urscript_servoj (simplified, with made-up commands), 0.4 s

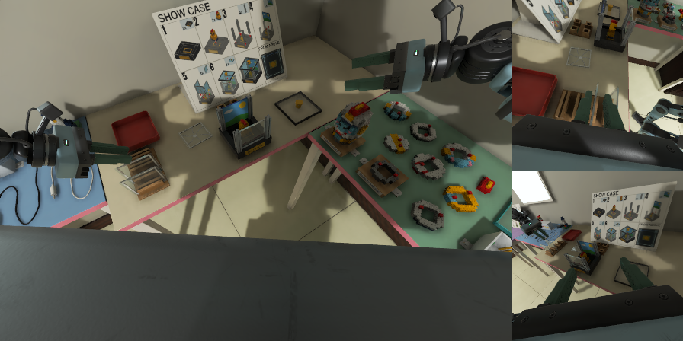R joints 110 58 -86 91 -39 41 -63, 608 -199 251, 33 85 -41, 93 -36 0, 80. L joints 22 95 -18 119 -57 29 -56, 442 347 124, 42 -60 -68, -83 -56 -2, 21. Torso joints 399. Base. Head 3 60. Camera 183 3 526, 50 3 -87, 5 -100 0
right: servoj([1.9273, 1.0123, -1.5011, 1.5896, -0.6853, 0.7189, -1.1007])
right: rq_move(70)
left: servoj([0.3854, 1.6619, -0.3118, 2.0713, -0.9917, 0.5137, -0.9688])
left: rq_move(206)
set_torso([0.399])
set_base([0.000, 0.000, 0.0000])
set_head([0.0516, 1.0492])

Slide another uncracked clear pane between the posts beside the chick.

right: servoj([1.9268, 1.0129, -1.5006, 1.5893, -0.6844, 0.7195, -1.1019])
left: servoj([0.3942, 1.4096, -0.2459, 2.0016, -1.2493, 0.6953, -0.8116])
set_base([0.000, 0.000, 0.0001])
set_head([0.0541, 1.0478])
